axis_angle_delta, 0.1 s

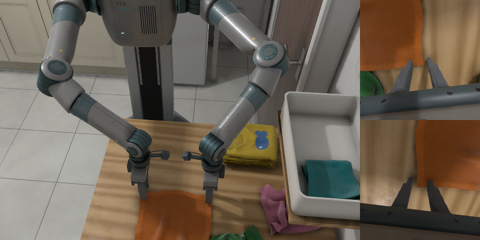R 674 43 28, 5 0 -100, 100 -7 5, 38. L 687 277 25, 5 0 -100, -100 7 -5, 37. Base. Camera 1388 198 1184, -68 -2 -74, -2 100 -1

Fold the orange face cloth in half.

right position: 0.1 0.0 -1.4; rotation: -0.21 -0.95 0.23 0.2; gripper: 3.1
left position: 0.1 0.0 -1.4; rotation: -0.26 -0.66 0.71 0.3; gripper: 3.0
base: 0.0 0.0 0.0
